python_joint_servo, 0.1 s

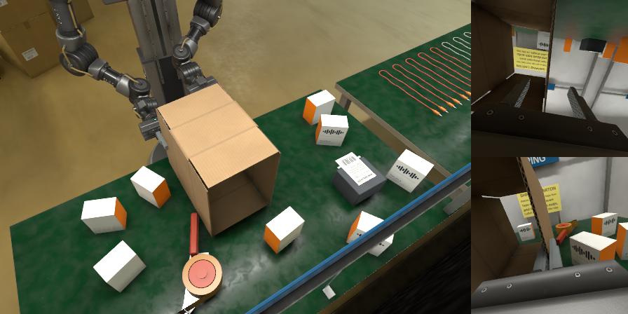R joints -7 13 -49 84 46 13 15, 460 -143 140, 100 9 1, 9 -100 3, 3. L joints -20 -4 -49 85 56 22 -3, 363 69 155, 99 11 -2, -11 99 9, 75. Torso joints 934. Base. Camera 1120 -187 875, -56 24 -79, 42 91 -2
right.servo_j([-0.129, 0.221, -0.857, 1.462, 0.809, 0.227, 0.255])
right.gripper.move(0.003)
left.servo_j([-0.356, -0.069, -0.848, 1.481, 0.970, 0.392, -0.044])
left.gripper.move(0.075)
torso.move(0.934)
base.move(0.000, 0.000, 0.000)

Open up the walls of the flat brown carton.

right.servo_j([-0.128, 0.218, -0.856, 1.459, 0.809, 0.226, 0.259])
right.gripper.move(0.000)
left.servo_j([-0.346, -0.093, -0.806, 1.389, 0.937, 0.463, 0.112])
